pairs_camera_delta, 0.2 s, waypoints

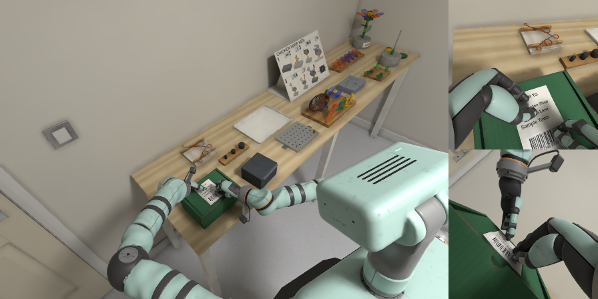R -24 161 968, -49 28 83, -66 -74 -14, 0, tips 12 35 104, 18 42 105, 3 41 105. L -87 149 981, 75 27 60, 59 14 -80, 7, tips 13 -26 104, 13 -53 105, 5 -37 63. Base. Camera 1698, -8 -70 -71

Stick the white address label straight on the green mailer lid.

R: position x=+7 y=+6 z=-5 rotation rx=-0.1 ry=+0.1 rz=-0.1 thumb thumb_x=+1 thumb_y=+3 thumb_z=+0 index index_x=+0 index_y=-4 index_z=-1 middle middle_x=+0 middle_y=-1 middle_z=+0 | L: position x=-1 y=+3 z=+3 rotation rx=-0.3 ry=+0.0 rz=+0.1 grip=+8 thumb thumb_x=+0 thumb_y=+0 thumb_z=+0 index index_x=-3 index_y=-16 index_z=+2 middle middle_x=+0 middle_y=+0 middle_z=+0 | base forward=+0 left=+0 turn_left=+0.0
